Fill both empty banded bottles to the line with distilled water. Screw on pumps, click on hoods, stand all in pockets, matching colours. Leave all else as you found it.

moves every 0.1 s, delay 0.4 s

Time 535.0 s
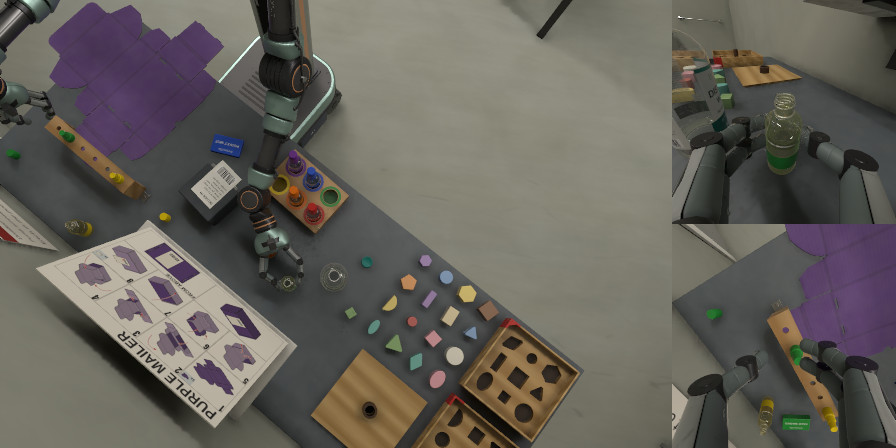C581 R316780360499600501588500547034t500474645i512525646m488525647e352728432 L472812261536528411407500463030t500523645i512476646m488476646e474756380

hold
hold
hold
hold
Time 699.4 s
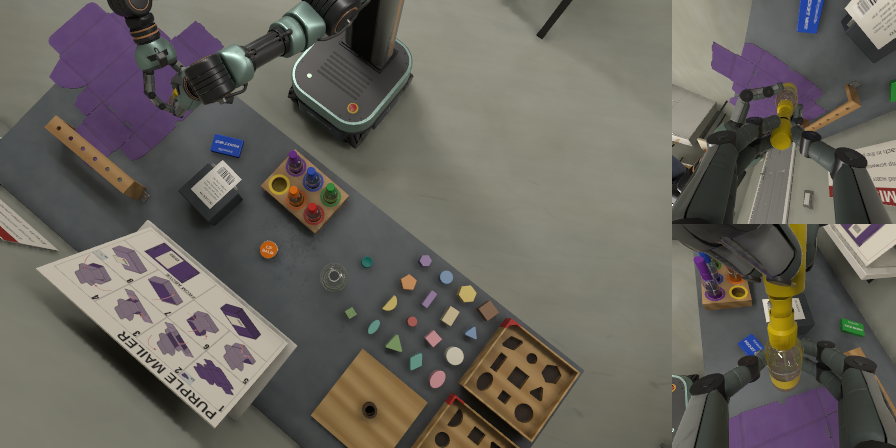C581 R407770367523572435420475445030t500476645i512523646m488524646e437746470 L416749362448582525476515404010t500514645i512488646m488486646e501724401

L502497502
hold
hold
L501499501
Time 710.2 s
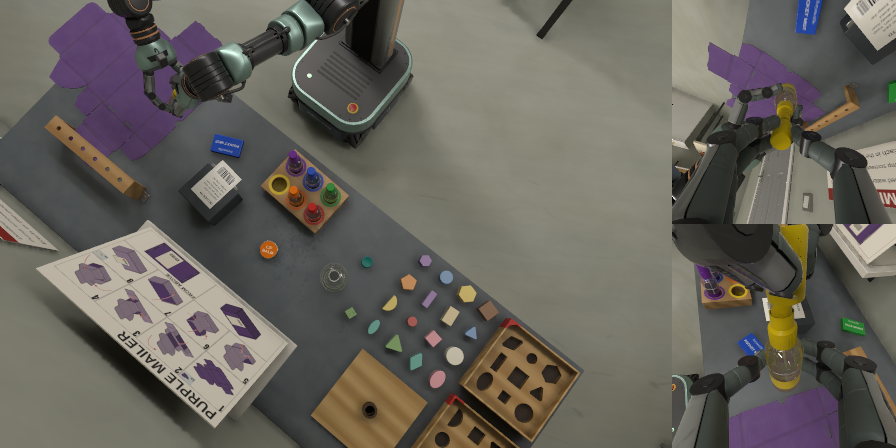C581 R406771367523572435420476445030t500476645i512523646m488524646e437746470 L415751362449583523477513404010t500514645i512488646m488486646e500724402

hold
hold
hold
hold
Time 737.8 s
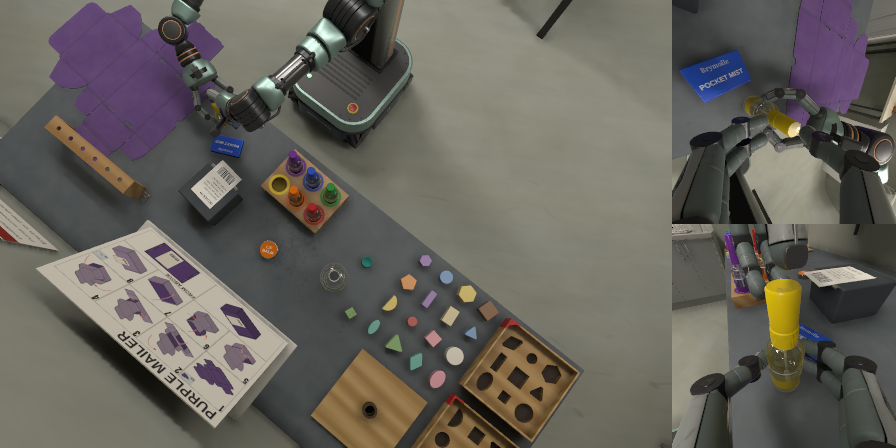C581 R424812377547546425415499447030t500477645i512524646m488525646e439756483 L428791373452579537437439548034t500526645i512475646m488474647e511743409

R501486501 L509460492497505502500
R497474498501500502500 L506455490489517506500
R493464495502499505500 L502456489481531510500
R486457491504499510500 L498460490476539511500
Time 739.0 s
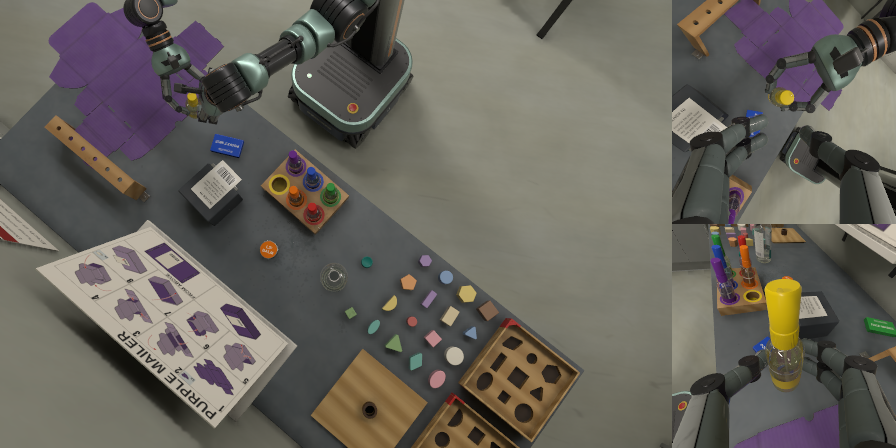C581 R412782370533565431418483445030t500477645i512524646m488525646e438752477 L429755363461587530520477595034t500526645i512475646m488474647e505730401

L482498506479537509500
L486503507484529507500
L492503505490519504500
L497502503495509502500
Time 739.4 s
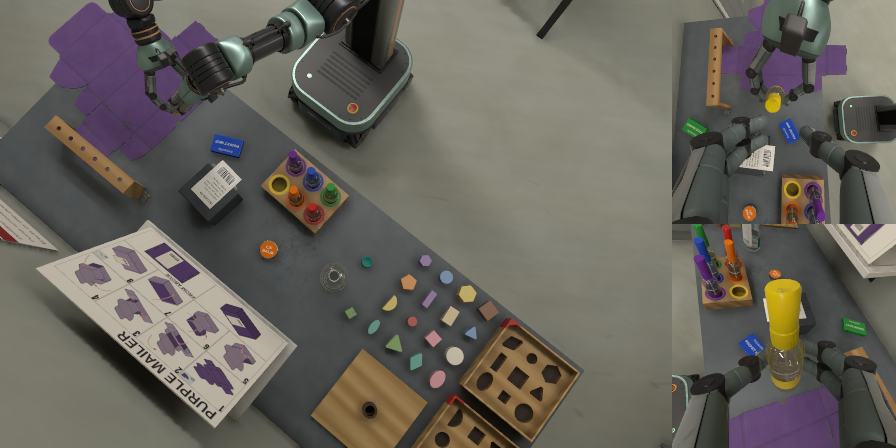C581 R407770367523573435420475445030t500477645i512524646m488525646e437746470 L422745361462590520576518562034t500526645i512475646m488474647e499720401

R501499501500500501500
hold
hold
hold
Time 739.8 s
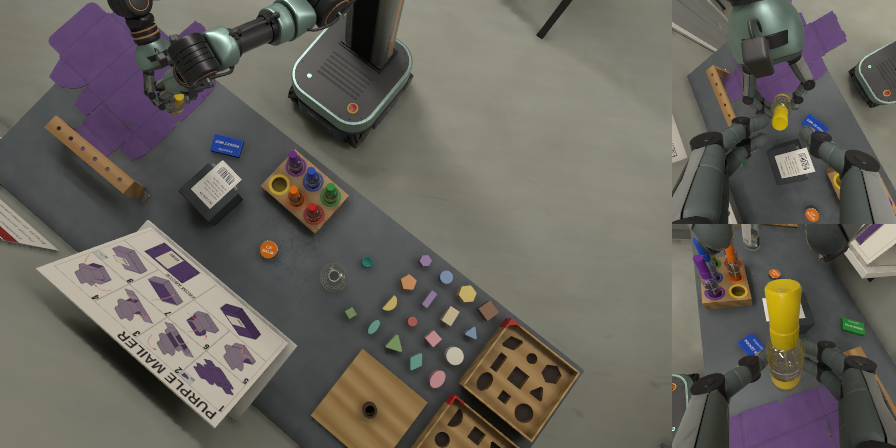C581 R407770367523572435420476445030t500477645i512524646m488525646e437746470 L418747362462591517589532533034t500526645i512475646m488474647e496719403

hold
hold
hold
hold
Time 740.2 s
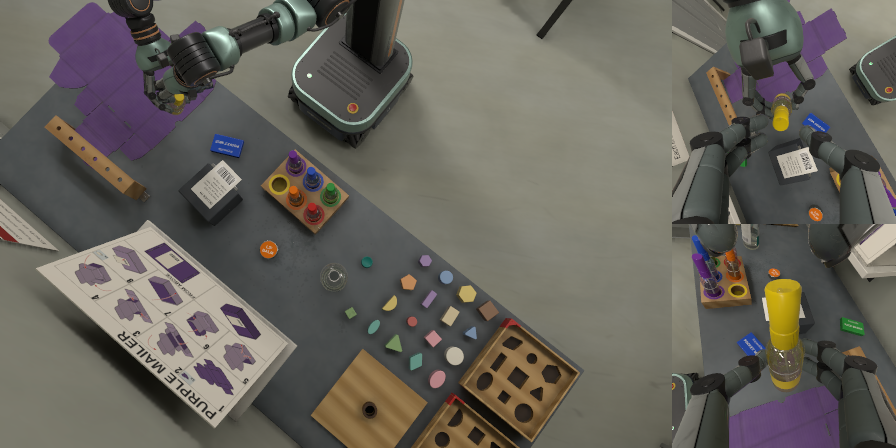C581 R407770367522573435421475445030t500477645i512524646m488525646e437746470 L418747362461591517589532533034t500526645i512475646m488474647e496720404

R502499500 L502499501
hold
hold
hold
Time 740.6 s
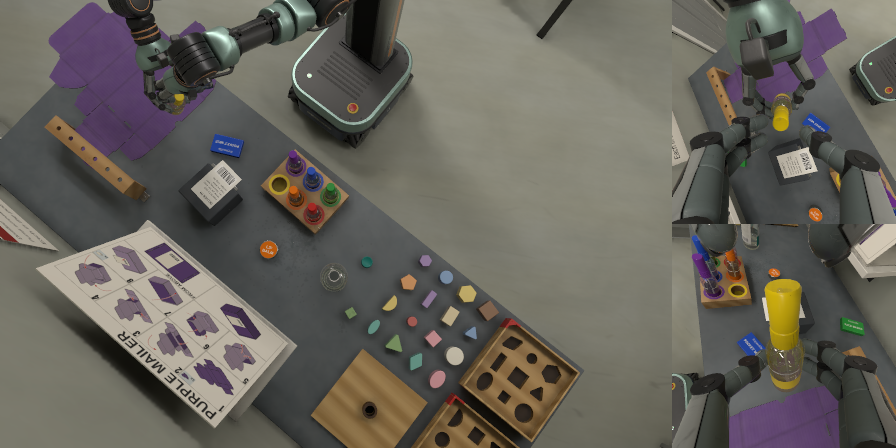C581 R407770367522573435421475445030t500477645i512524646m488525646e437746470 L418747362461591517589532533034t500526645i512475646m488474647e496720404

hold
hold
hold
hold
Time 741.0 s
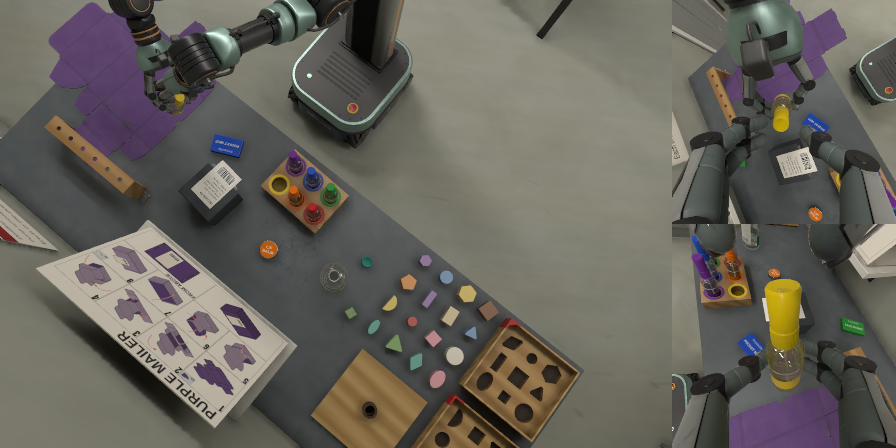C581 R407771366522573435421475445030t500477645i512524646m488525646e437746470 L418747362461591517589532533034t500526645i512475646m488474647e497720403

hold
hold
hold
L501503500
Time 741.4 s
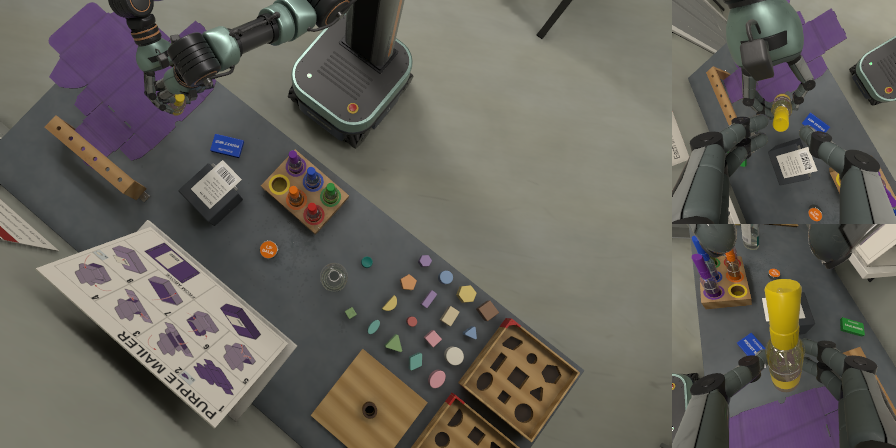C581 R407771366522573435421475445030t500477645i512524646m488525646e437746470 L418747362461591517589532533034t500526645i512475646m488474647e497720403

L499507499500500499500t500496500i500504500m500505500
L498510500501500499500t500496499i500503499m500504499
L497511502t500486496i500510498m500511497
L496512503t500496499i500503500m500504499
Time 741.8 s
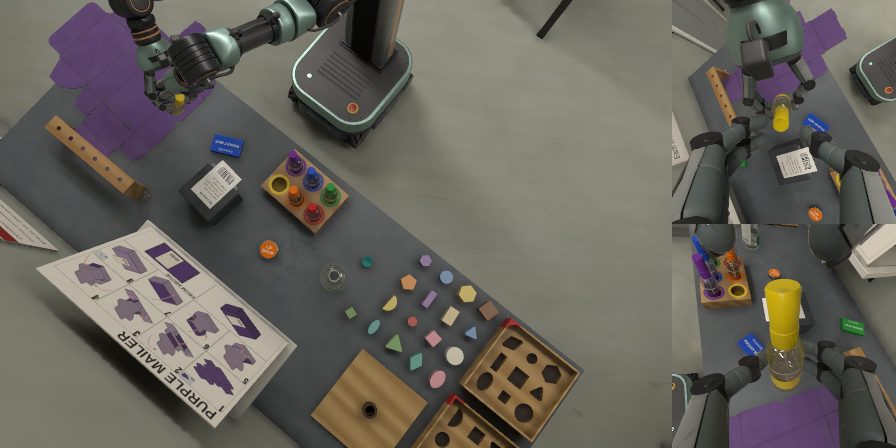C581 R407771366522573435421475445030t500477645i512524646m488525646e437746470 L418747362461591517589532533034t500526645i512475646m488474647e497720403

L496511504t500491497i500508498m500508498
L497509504t500500502i500497501m500502501
L499508503t500503502
R501497501 L500505503t500497500i500504500m500502500
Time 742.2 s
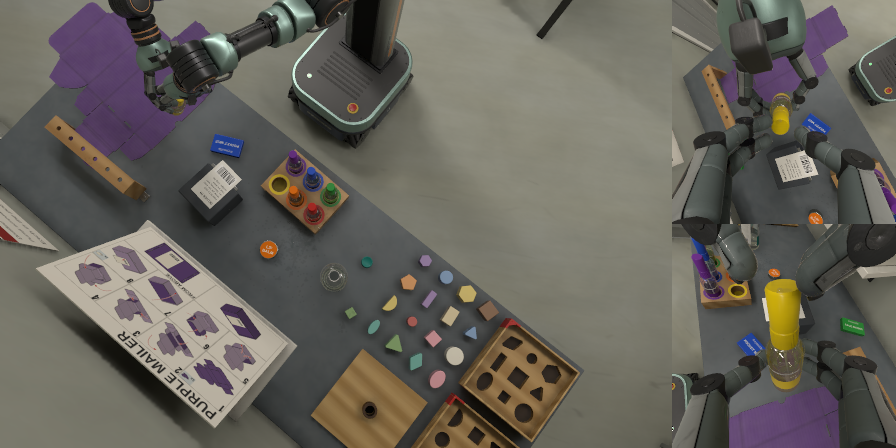C581 R407771366522573435420475445030t500477645i512524646m488525646e437746470 L416753362462591518589531533017t500516643i512482645m488483645e496719403

Lt500485493i500514495m500511495
Lt500476487i500522492m500518492
Lt500477487i500522491m500518492
Lt500476487i500524490m500518492
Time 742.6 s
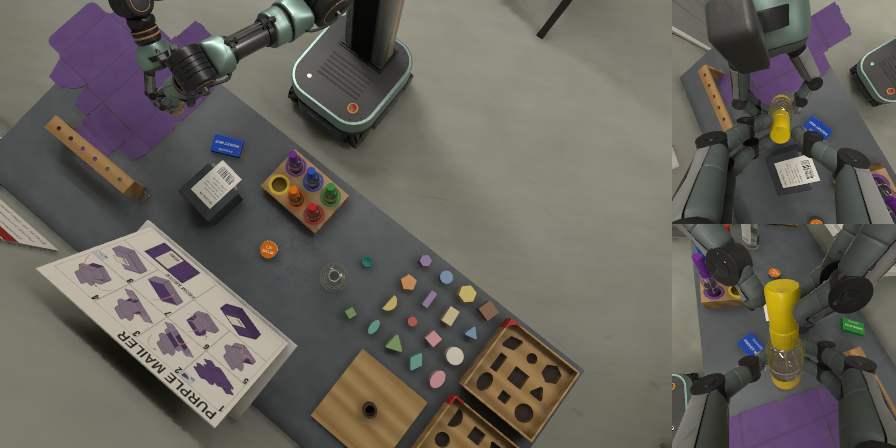C581 R407771366522573435421475445030t500477645i512524646m488525646e437746470 L415756362462591518589531533017t500517645i512480646m488484646e496719404

hold
Lm500517493
hold
hold
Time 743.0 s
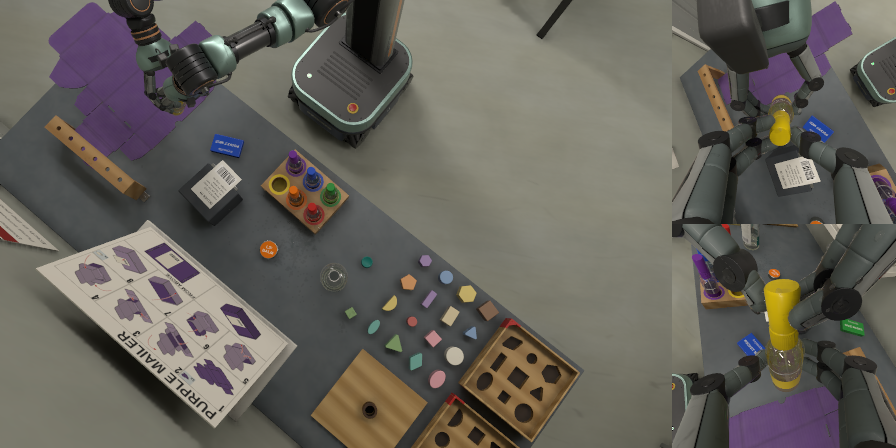C581 R407770366522573435421475445030t500477645i512524646m488525646e437746470 L414756363462591517589531533010t500512643i512483645m488488644e496719404

hold
hold
hold
hold
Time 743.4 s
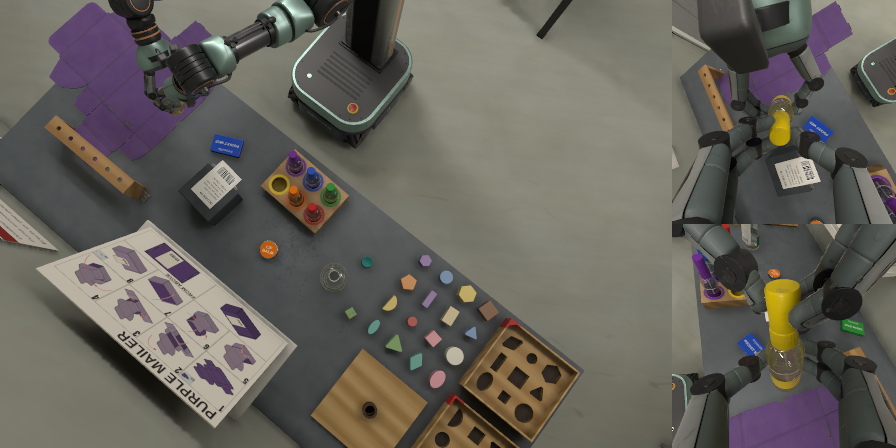C581 R407770366522573435420475445030t500477645i512524646m488525646e437746470 L415756363462591517589531533010t500512643i512483646m488488645e496719404

hold
hold
Ri500476491
Rt500523490i500481494m500479493
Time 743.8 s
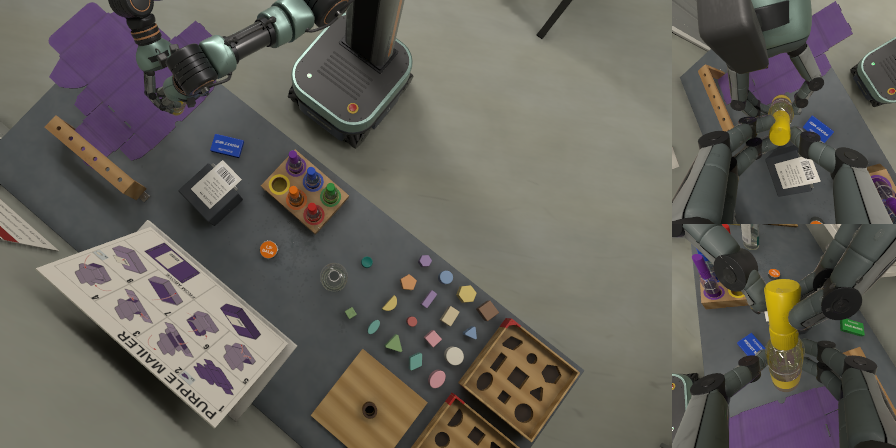C581 R407770366522573435420475445030t500477645i512524646m488525646e437746470 L415756363462591517589531533010t500512643i512483646m488488645e496719404

Rt500507497i500494498m500493498
Rt500493500i500506500m500505500
Rt500490500i500508500m500508500
Rt500491500i500509500m500509500
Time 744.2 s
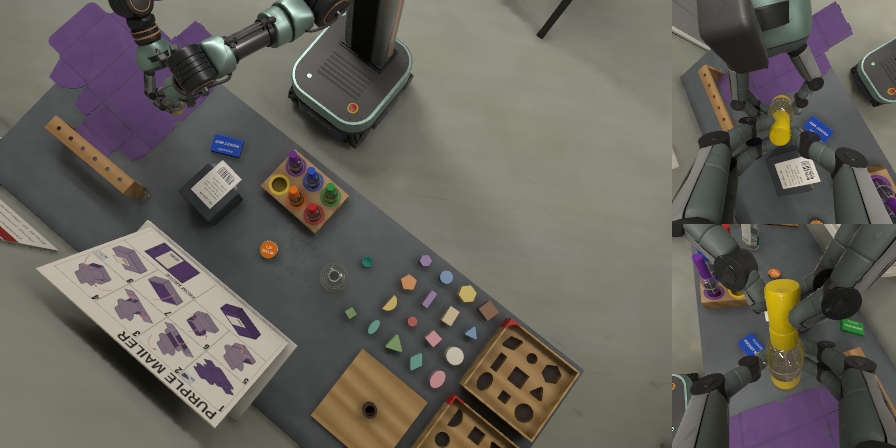C581 R407770366522573435421475445030t500477645i512524646m488525646e437746470 L415756363462591517589531533010t500512643i512483646m488488645e496719404

Rt500493501i500505500m500505500
Rt500498500i500502500m500501500 L501498501t500478488i500525489
Rt500501500
hold
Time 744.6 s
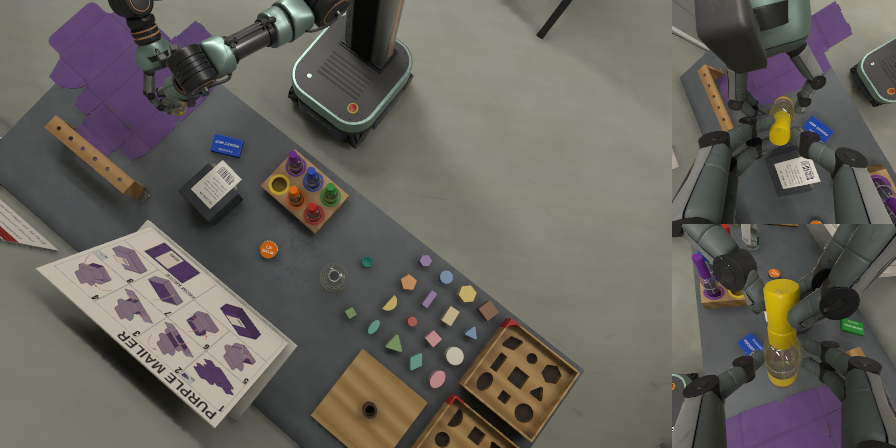C581 R407770366522573435420475445046t500468645i512531646m488531646e437746470 L415756363462591518589531533010t500512643i512483646m488488645e496719404

hold
hold
hold
R500496504
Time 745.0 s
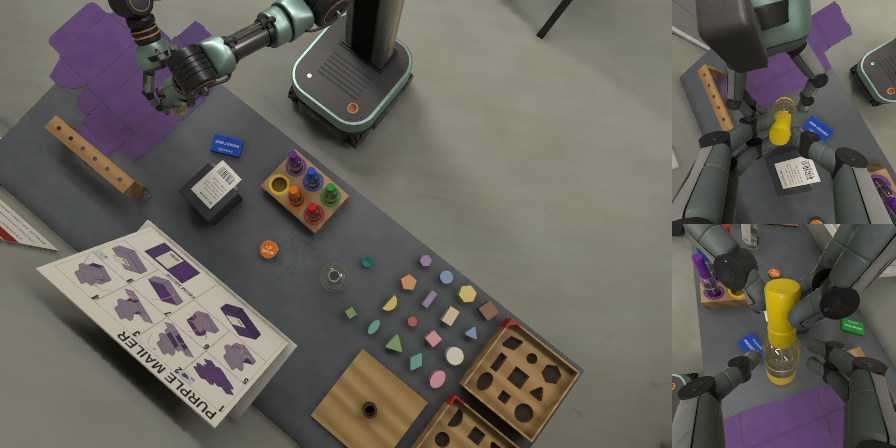C581 R407770366522573435421475445049t500466645i512533646m488532646e437746470 L414756362462591517589531533010t500512643i512483646m488488645e496719404

R499491508
R497484514 L505500499499501499500
R496478519 L509503496
R495468522 L518507489498502497500
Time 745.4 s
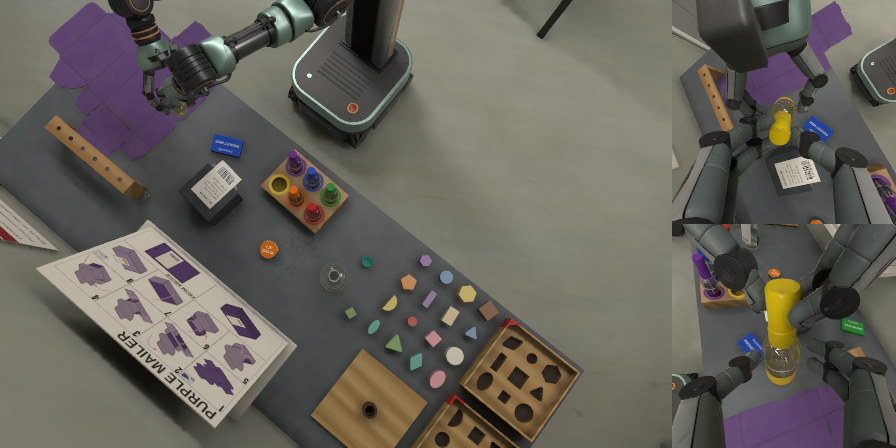C581 R407770367522573435421475445048t500467645i512533646m488532646e437746470 L414756362462591517589531533010t500512643i512483646m488488645e496719404

R494459522 L527512483497503494500
R495455518 L535515477496504492500
R496457514 L540518474495504492500
R499467510 L541518473495504492500
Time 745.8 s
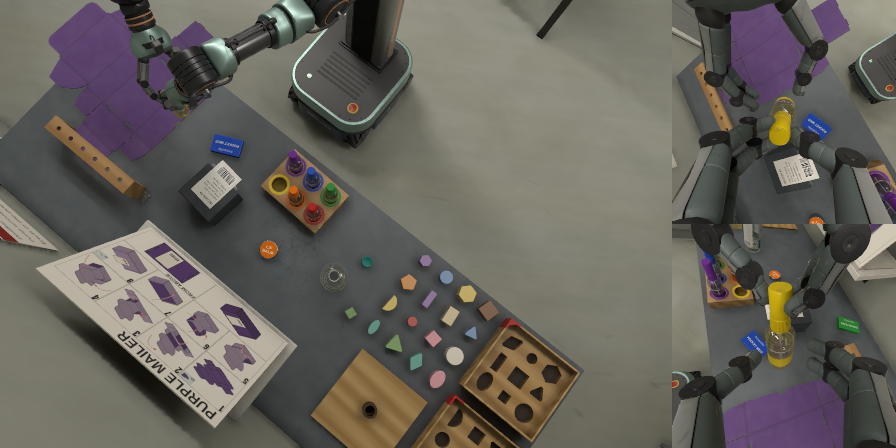C581 R405762373522573435420475445048t500467645i512533646m488532646e436747472 L418758360464592517590529531010t500512643i512483646m488488645e497720403

R499476507 L543519473495504491500
R500489504 L541517474495504492500
R500495502 L542518474494504491500
L541517475494504492500
